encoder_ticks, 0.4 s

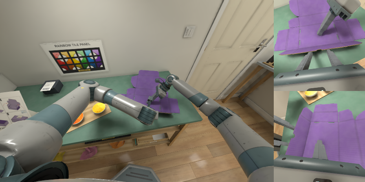R joints 56 21 -61 75 89 -80 -46, 627 -8 19, -21 56 -80, 97 4 -23, 0. L joints 68 16 -100 125 31 -102 109, 511 4 42, 56 2 -83, 3 -100 0, 63. Torso joints 726. Base. Head 9 46. Camera 133 12 652, 69 10 -72, 15 -99 0
2682,2288,1349,2897,3064,1143,1526,0,2816,2226,908,3465,2399,887,3292,63,726,0,0,2048,2146,2569

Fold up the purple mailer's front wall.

2680,2286,1345,2892,3059,1145,1526,0,2849,2247,938,3379,2458,978,3217,62,726,0,0,2048,2144,2569
